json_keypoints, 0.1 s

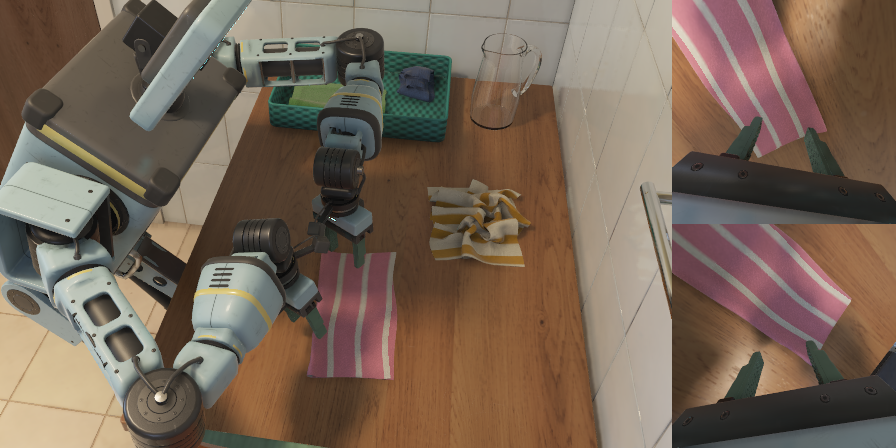R 426 -146 63, 31 5 -95, 83 -50 24, 60. L 453 34 64, 9 0 -100, -87 49 -7, 60. Base. Camera 660 -848 1021, -18 69 -70, 97 25 0
{"right": {"points": [389.6, -151.8, 176.6, 393.3, -125.8, 52.9, 459.5, -165.9, 72.2]}, "left": {"points": [442.5, 33.8, 183.1, 418.2, 53.6, 60.7, 487.3, 14.6, 66.5]}, "base": [0.0, 0.0, 0.000]}

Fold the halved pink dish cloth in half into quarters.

{"right": {"points": [387.6, -128.6, 171.7, 401.5, -92.8, 51.2, 453.9, -151.2, 66.4]}, "left": {"points": [477.5, 14.5, 179.1, 451.1, 41.5, 58.4, 506.5, -15.5, 59.8]}, "base": [0.0, 0.2, 0.000]}
